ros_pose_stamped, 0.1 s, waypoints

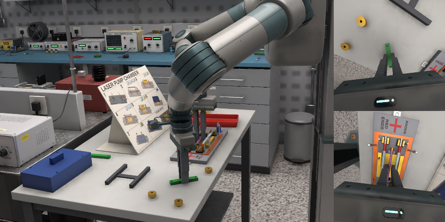R 376 -10 41, -1 0 -100, 98 -21 -1, 12. L 404 297 15, 0 0 -100, 41 -91 0, 15. Base. Camera 223 1533 633, 17 -94 -29, -99 -16 -5
right_pose: {position: {x: 0.3762, y: -0.0099, z: 0.0413}, orientation: {x: -0.777, y: -0.630, z: 0.003, w: 0.001}}
right_gripper: {position: 0.0125}
left_pose: {position: {x: 0.4038, y: 0.2975, z: 0.0152}, orientation: {x: 0.977, y: 0.211, z: -0.001, w: 0.001}}
left_gripper: {position: 0.0151}
base: {forward: 0.0000, left: 0.0000, turn_left: 0.000}

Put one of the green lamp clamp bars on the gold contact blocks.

right_pose: {position: {x: 0.3762, y: -0.0099, z: 0.0613}, orientation: {x: -0.774, y: -0.633, z: 0.000, w: 0.000}}
left_pose: {position: {x: 0.4038, y: 0.2975, z: 0.0302}, orientation: {x: 0.978, y: 0.209, z: -0.002, w: 0.003}}
left_gripper: {position: 0.0083}
base: {forward: 0.0002, left: -0.0004, turn_left: 0.000}
